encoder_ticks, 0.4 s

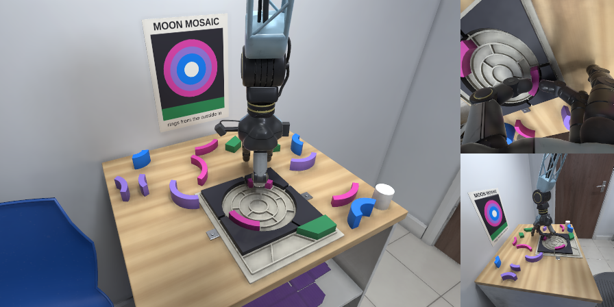R joints -8 46 -13 109 20 28 2, 671 -23 34, -3 0 -100, 94 -35 -3, 10, tips 0 -21 158, 30 100 173, 0 13 160, -30 101 173. Torso joints 530. Base. Camera 161 209 470, 80 -25 -55, -30 -95 -1
1952,2575,1897,3293,2276,2372,2065,10,0,-21,158,30,100,173,0,13,160,-30,101,173,530,0,0,2048

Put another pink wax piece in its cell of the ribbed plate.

1948,2550,1903,3285,2238,2399,2024,37,0,-33,158,30,123,158,0,28,160,-30,122,159,530,0,0,2048
